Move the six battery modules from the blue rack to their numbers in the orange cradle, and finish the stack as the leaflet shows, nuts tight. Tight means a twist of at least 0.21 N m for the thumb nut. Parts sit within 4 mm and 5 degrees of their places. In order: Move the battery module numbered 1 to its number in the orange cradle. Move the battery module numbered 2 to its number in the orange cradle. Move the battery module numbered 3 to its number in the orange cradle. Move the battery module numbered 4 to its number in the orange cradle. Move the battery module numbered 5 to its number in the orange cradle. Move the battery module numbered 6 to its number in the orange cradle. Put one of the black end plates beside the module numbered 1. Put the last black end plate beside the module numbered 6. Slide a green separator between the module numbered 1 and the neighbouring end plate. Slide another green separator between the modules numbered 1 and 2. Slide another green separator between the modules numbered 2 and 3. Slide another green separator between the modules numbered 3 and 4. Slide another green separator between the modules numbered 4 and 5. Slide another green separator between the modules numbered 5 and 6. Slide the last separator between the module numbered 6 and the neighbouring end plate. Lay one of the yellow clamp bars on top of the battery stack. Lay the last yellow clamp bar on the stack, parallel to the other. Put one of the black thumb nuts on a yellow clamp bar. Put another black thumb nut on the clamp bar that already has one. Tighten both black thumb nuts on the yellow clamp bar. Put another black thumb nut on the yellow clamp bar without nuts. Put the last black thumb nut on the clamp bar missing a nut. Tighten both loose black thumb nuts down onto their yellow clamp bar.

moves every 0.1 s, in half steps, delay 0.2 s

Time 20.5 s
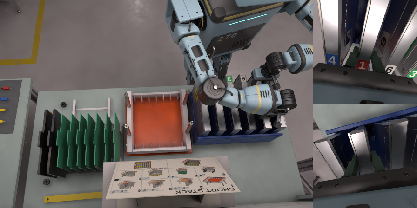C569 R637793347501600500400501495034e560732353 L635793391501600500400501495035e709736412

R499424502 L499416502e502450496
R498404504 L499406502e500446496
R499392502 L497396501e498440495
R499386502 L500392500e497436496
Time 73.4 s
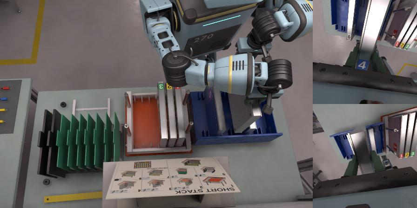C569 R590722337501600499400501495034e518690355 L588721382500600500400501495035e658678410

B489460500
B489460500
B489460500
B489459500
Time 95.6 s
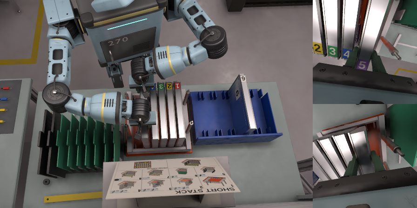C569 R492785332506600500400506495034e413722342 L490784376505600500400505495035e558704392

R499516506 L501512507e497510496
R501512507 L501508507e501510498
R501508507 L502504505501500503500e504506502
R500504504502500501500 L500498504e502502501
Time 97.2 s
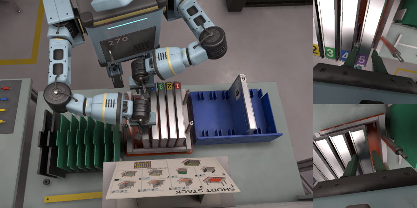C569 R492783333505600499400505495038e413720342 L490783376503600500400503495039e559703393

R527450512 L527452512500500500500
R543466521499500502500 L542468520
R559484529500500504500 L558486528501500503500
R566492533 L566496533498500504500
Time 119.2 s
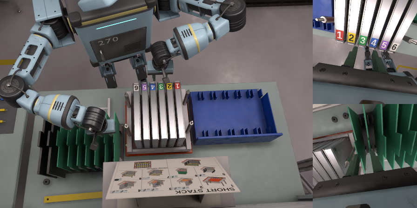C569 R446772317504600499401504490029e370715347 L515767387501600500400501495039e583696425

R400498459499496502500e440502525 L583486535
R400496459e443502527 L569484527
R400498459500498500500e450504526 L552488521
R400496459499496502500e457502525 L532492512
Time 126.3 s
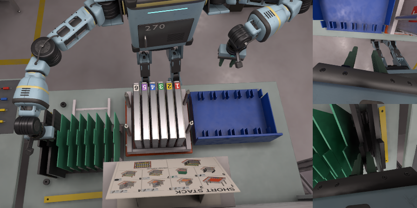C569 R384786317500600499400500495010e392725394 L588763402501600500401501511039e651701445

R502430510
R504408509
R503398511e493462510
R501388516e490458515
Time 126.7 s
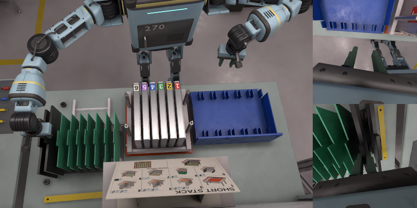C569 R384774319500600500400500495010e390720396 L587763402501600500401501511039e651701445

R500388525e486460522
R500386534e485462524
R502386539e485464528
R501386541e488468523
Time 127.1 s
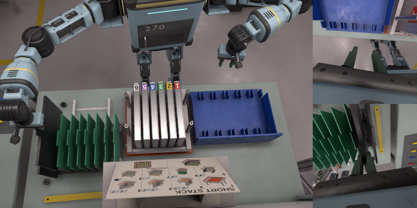C569 R383753324500600500400500495010e387712400 L587763402501600500401501511039e651701445

R501388541e492468520
R502392539e497464514
R505396539e500454518
R511406535e502444522
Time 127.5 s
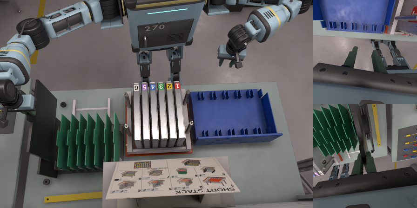C569 R383731333500600500400500495010e385706404 L587763402501600500401501511039e651701445

R522422532e503444524
R536438526e503452520
R551452520e504464514
R571468515e505476507
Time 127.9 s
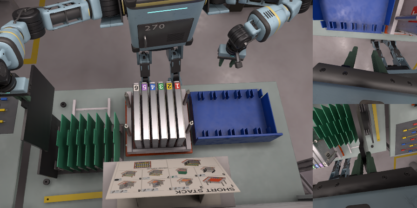C569 R387716340500600499400500495010e385695409 L587763402501600500401501511039e650701445

R581474513e507484499
R560480511e506488497
R524486506500498500500
hold
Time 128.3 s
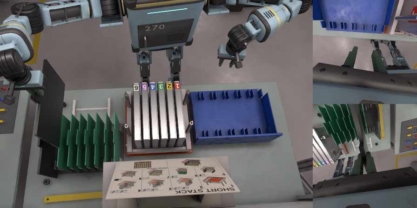C569 R401713342501600499400501495010e386692410 L588763402501600500401501511039e651701445

hold
hold
hold
R505488503
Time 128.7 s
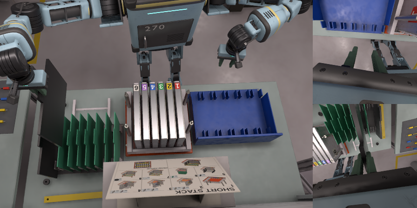C569 R401714342500600499400500494010e386692410 L587763402501600500401501511039e651701445

R505486503
hold
hold
hold
R548488507
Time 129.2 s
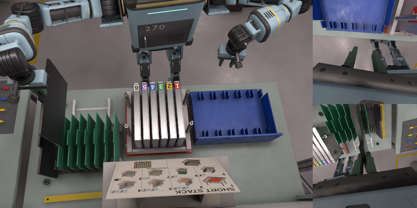C569 R401713342500600499400500494010e386692410 L587763402501600500401501511039e651701445

R595488514
R619486515
R616486516e525478482
R612486514e530474482
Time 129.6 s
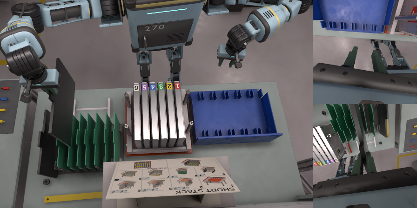C569 R417713344501600499400501495010e388691408 L587763402501600500401501511039e651701445

R610488515e537470477
R611486513e544470473
R613486512e550470470
R613488512e553468472
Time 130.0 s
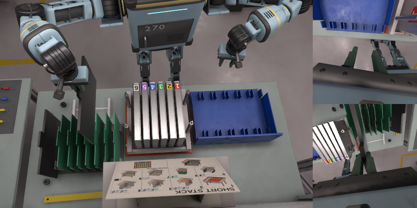C569 R441713346501600499400501495010e395686402 L587763402501600500401501511039e650701445

R612490514e556472471
R610486515e562470472
R611486513e569470473
R611488513e575470474
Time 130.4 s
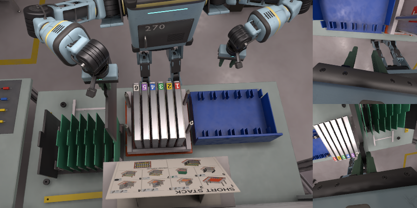C569 R465713349501600499400501494010e407680396 L587763402501600500401501511039e651701445

R611488513e578474476
R611488513e584476478
R611486513e588476483
R611488513e592482485
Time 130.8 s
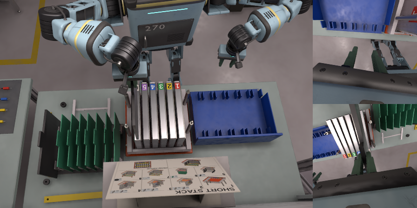C569 R489713351501600500400501494010e424675390 L588763402501600500401501511039e650701445

R609490512e592488488
R609486512e595488496
R609488512e603492498
R603488514e600496503
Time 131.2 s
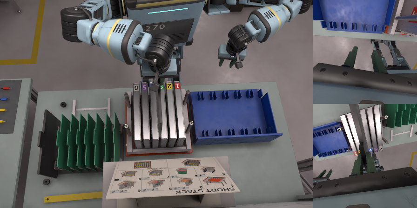C569 R513713353501600500400501494010e445673386 L588763402501600500401501511039e650701445

R595490512e593502508
R579494510497500501500e580504511
R562504508e564510507
R539514503e539514503
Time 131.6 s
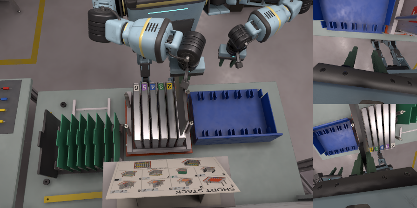C569 R534713356502600500400502494010e465673387 L588763402501600500401501511039e650701445

R524512501e523508503
R509502500e511500506
Re504500502
hold
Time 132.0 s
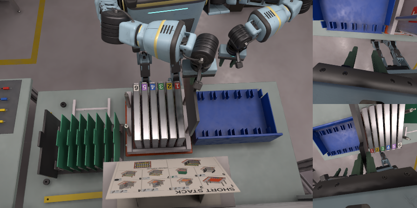C569 R541718356501600500400501494010e471676387 L588763402501600500401501511039e650701445

hold
hold
hold
R496490503
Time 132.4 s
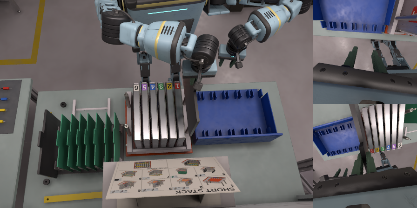C569 R541718356501600499400501494010e471676387 L588763402501600500401501511039e651701445

R494490503
hold
hold
hold
R501490503
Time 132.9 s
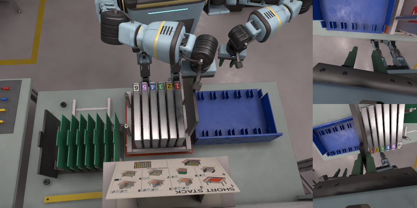C569 R540718356501600500400501494010e470676387 L588763402501600500401501511039e651701445

R499506502
R499526502
R499536502e491512491
R501536503e492512494
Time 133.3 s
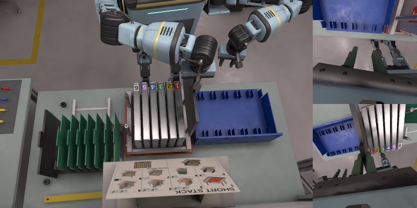C569 R540722356501600499400501494010e469677385 L588763402501600500401501511039e651701445

R500536504e495512493
R500542504e493514492
R499558502e493522487
R499574502e496530482
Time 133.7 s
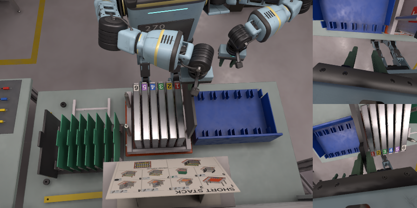C569 R540733356502600499400502494010e467681383 L588763402501600500401501511039e651701445

R499580502e498532483
R499584502e502536483
R498572504e504532488
R500554504e505526491
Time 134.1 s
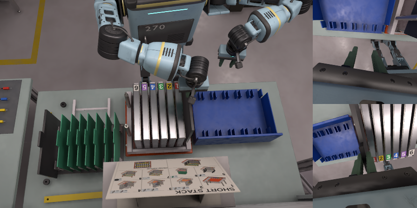C569 R541753356502600499400502494010e466689379 L588763402501600500401501511039e651701445

R501534503e505516496
R501526503e505514496
R499516502500500500500e502508496
R499516502e502508496
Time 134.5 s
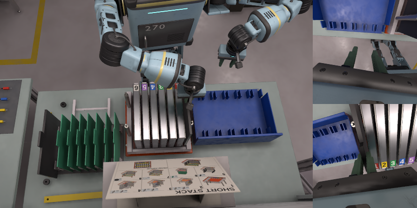C569 R541765356501600500400501494010e467694377 L588763402501600500401501511039e650701445

R498520504e505512496
R499518502e505510498
R499520502e505510498
R499522502e505512496
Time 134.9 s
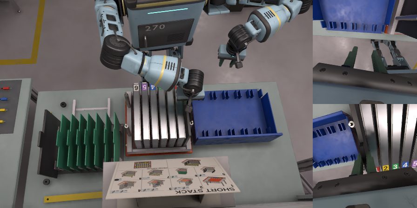C569 R541771356502600500400501494010e468697376 L588763402501600500401501511039e650701445

R500526500e505514496
R500526500e506514497
R499522502e505512498
R497520501e505512498
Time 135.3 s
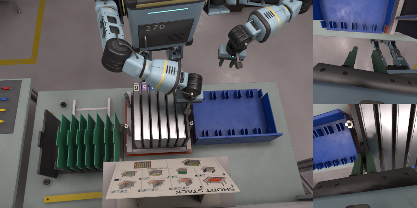C569 R541779356502600500400502494010e469701375 L588763402501600500401501511039e650701445

R499508502e504504500
Re503498499
R499488502
hold
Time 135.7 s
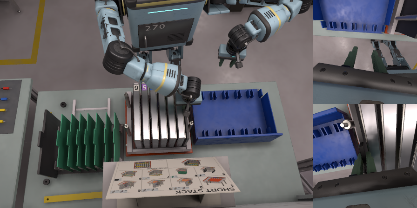C569 R541784356502600500400502494010e469704374 L588763402501600500401501511039e650701445

R499498502500500500510
hold
hold
hold
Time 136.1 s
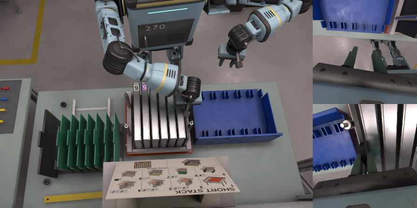C569 R541783356502600500400502495020e469703374 L588763402501600500401501511039e650701445

R497498501
R498476499e500480504
R498454499500500500510
R491446500
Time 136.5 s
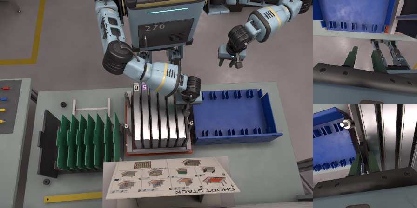C569 R541781356502600500400502494020e469702375 L588763402501600500401501511039e651701445

R477452497
R458466489
R439482484
R418494479e427484498
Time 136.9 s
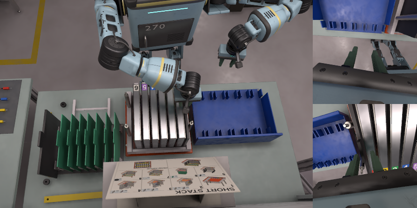C569 R536772355502600500400502494030e463697375 L588763402501600500401501511039e650701445

R402498476e414484500
R395498476e408490503
R395498476e408498508
R396498475e411498514
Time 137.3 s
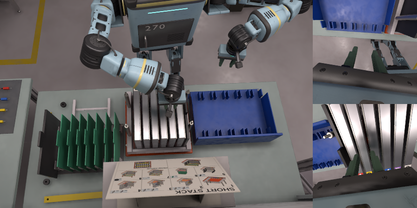C569 R516771350502600500400502494030e445694375 L588763402501600500401501511039e651701445

R396500475
R396500475
R396498475
R396500475e424504528
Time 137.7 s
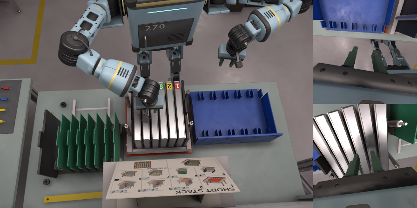C569 R493771345502600500400502494030e426695379 L588763402501600500401501511039e650701445

R396500475e430504531
R396500475e431510532
R396500475e438512533
R394500474e441514535
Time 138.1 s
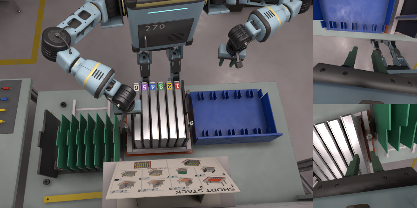C569 R471771339502600499400502494030e410697385 L588763402501600500401501511039e651701445

R396498475e447514533
R395502476e452516531
R396502475e452528531
R397496473e457532530
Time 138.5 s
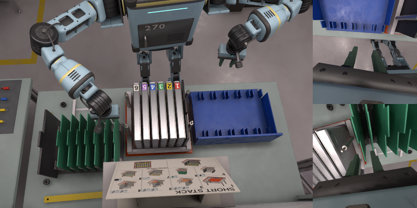C569 R447772334501600500400501494030e399701392 L588763402501600500401501511039e651701445

R396502475e466526525
R394500474e475514521
R396500475e482510518
R394500474e486510513
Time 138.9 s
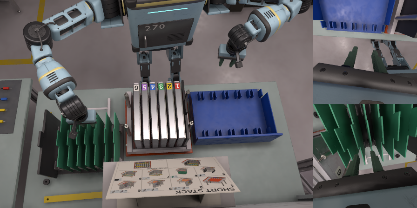C569 R425772328501600499400501494030e391706397 L588763402501600500401501511039e651701445

R396500475e492510507
R396502475e497510501
R397498473e504510493
R397500473e513512484
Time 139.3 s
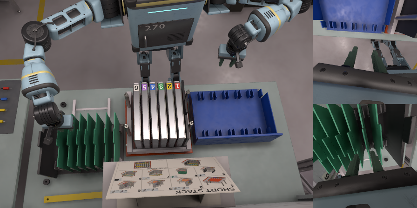C569 R402772323501600499400501495030e389708399 L588763402501600500401501511039e650701445

R400498475e519514476
R415498478e526514473
R434504483e529516470
R457508487
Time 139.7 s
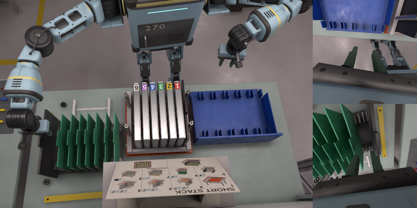C569 R380772318501600500400501495030e393711394 L588763402501600500401501511039e651701445

R477516492
R490514497
hold
hold
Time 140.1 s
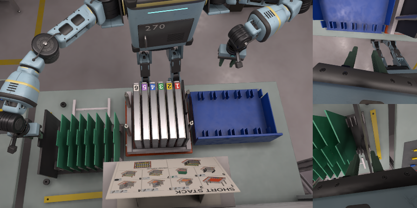C569 R374775317500600500400500495030e397714390 L588763402501600500401501511039e651701445

hold
hold
R501500498
R502500496
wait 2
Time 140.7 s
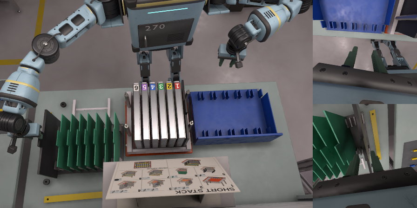C569 R374775317500600500400500495030e397714390 L588763402501600500401501511039e650701445

hold
R500516500
R500530500
R501540498
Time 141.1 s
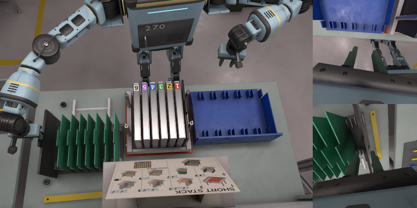C569 R374775316500600500400500495030e397715390 L588763402501600500401501511039e650701445

R501542498
R501538498
R498530499
R500516500
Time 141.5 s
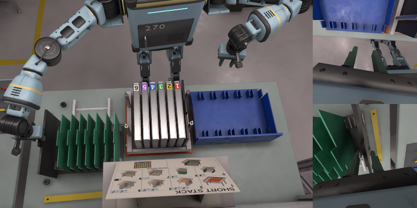C569 R374784316500600500400500495030e398719389 L588763402501600500401501511039e651701445

hold
hold
R500500500500500500470
hold
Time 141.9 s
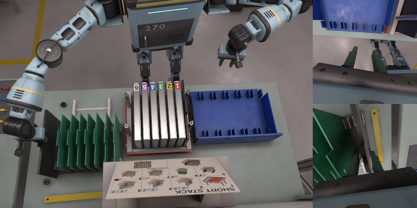C569 R374786316500600500400500495030e398720389 L588763402501600500401501511039e650701445

R500500500
hold
hold
hold
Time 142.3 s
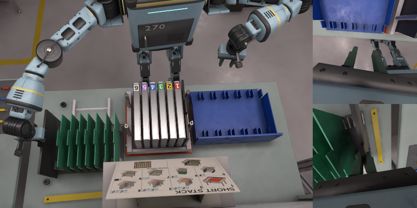C569 R374786316500600500400500495010e398720389 L588763402501600500401501511039e650701445

R500496500
R500484504
R500466509
R501444512
R503428511
R503404511e486456518
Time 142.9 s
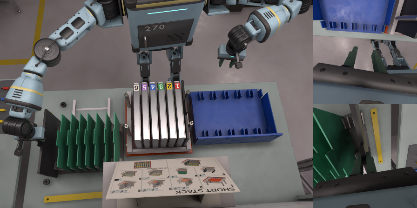C569 R374784317500600500400500495010e395718391 L587763401501600500401501511039e651701445

R502394513e488450519
R502386517e487452525
R500384525e484452530
R500382534e481452535
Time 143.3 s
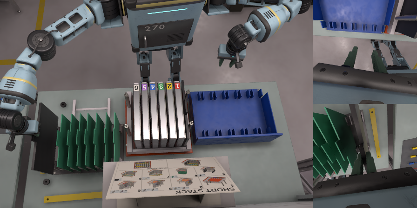C569 R374766320500600500400500495010e392709395 L587763402501600500401501511039e651701445

R501384541e479456539
R501382546e482460538
R501382546e489456533
R503388542e496460529
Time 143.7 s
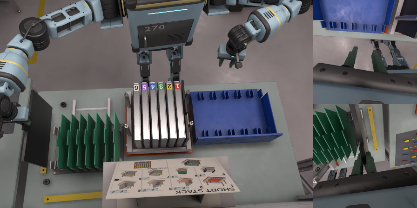C569 R373743327500600501400500495010e388700403 L587763402501600500401501511039e651701445

R506394539e500462522
R516410533
R528426528
R546444524
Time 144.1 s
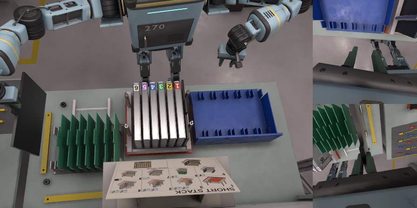C569 R373723336500600500400500495010e387693408 L587763402501600500401501511039e651701445

R561458521498498499500
R583472519
R598482515e497496510
R611486516e502490505
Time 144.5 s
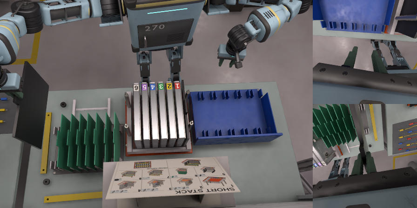C569 R383714341500600499400500495010e385692411 L587763402501600500401501511039e651701445

R613488517e507486499
R614488515e514484491
R614486515e521478486
R616486516e525474484
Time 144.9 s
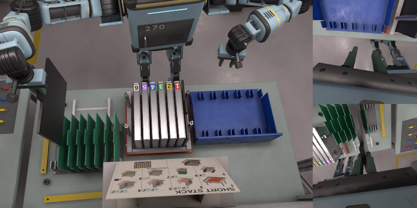C569 R406714344501600499400501495010e386690411 L587763402501600500401501511039e651701445

R616488516e530472482
R616490516e537468477
R616488516e544468473
R616488516e546468472
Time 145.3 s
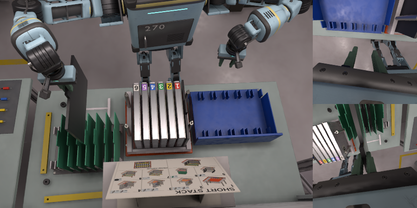C569 R431714347501600499400501495010e392685407 L587763402501600500401501511039e651701445

R614488515e553466472
R608488514e555468473
R601486515e558466476
R587496512e551478477
